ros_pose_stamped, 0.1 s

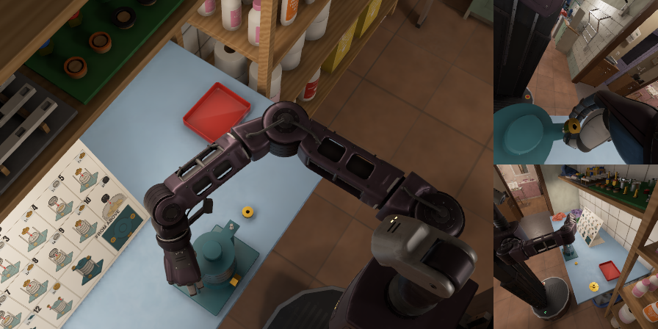R 392 132 183, 0 0 -100, -79 61 0, 21, tips 12 22 104, 20 56 105, 5 57 105, -8 36 47, -18 35 43. Base. Camera 160 277 1305, 24 -33 -91, -81 -59 1
pose: {position: {x: 0.3924, y: 0.1323, z: 0.1832}, orientation: {x: -0.442, y: 0.897, z: -0.002, w: 0.001}}
gripper: {position: 0.0212}
thumb: {thumb_x: 0.0120, thumb_y: 0.0224, thumb_z: 0.1044}
index: {index_x: 0.0199, index_y: 0.0556, index_z: 0.1047}
middle: {middle_x: 0.0052, middle_y: 0.0568, middle_z: 0.1052}
ring: {ring_x: -0.0083, ring_y: 0.0356, ring_z: 0.0473}
little: {little_x: -0.0182, little_y: 0.0349, little_z: 0.0429}
base: {forward: 0.0000, left: 0.0000, turn_left: 0.000}

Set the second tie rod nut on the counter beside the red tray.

pose: {position: {x: 0.3963, y: 0.1273, z: 0.2002}, orientation: {x: -0.418, y: 0.909, z: -0.001, w: 0.000}}
gripper: {position: 0.0063}
thumb: {thumb_x: 0.0118, thumb_y: 0.0358, thumb_z: 0.1009}
index: {index_x: 0.0188, index_y: 0.0494, index_z: 0.1030}
middle: {middle_x: 0.0051, middle_y: 0.0509, middle_z: 0.1030}
ring: {ring_x: -0.0084, ring_y: 0.0353, ring_z: 0.0475}
little: {little_x: -0.0179, little_y: 0.0349, little_z: 0.0428}
